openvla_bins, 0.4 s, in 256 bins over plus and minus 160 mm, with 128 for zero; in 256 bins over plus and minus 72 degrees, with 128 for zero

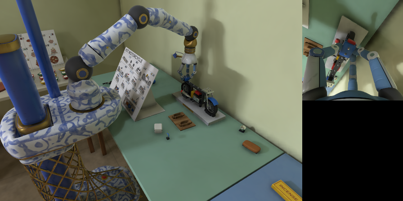R 217 -141 1192, 3 85 52, 90 -25 37, 18, tips 0 -36 146, 6 4 145, -6 5 146. Base. Camera 674, -3 -84 -54

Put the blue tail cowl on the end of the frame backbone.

128 130 129 128 128 128 6 128 128 128 128 128 128 128 128 128 128 128 128
